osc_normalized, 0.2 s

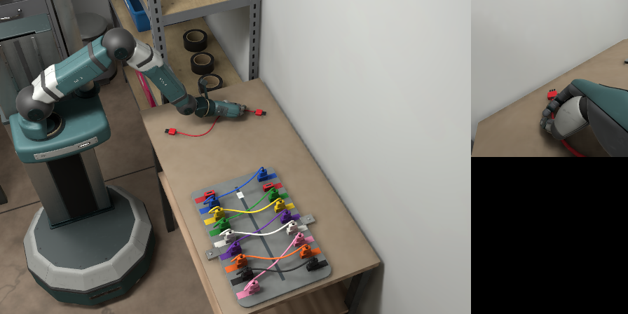R 105 693 12, -48 69 -54, 82 58 0, 0, tips 14 39 121, 18 58 126, 6 44 64. Base. Camera 1446 121 1434, -60 25 -76, 38 92 0

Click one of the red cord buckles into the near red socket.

[0.076, -0.013, -0.002, 0.000, -0.002, -0.026, 1.00, 0.020, 0.141, -0.076, 0.029, -0.146, -0.094, 0.000, 0.000, 0.000, 0.000, 0.000, 0.000]
